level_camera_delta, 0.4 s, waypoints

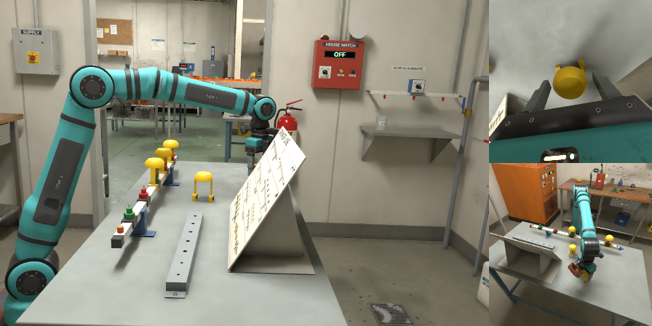R 65 370 1409, 0 100 0, 58 0 81, 80. Camera 446, 1 24 97, 100 -4 0

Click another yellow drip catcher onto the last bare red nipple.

R499511500500500500460
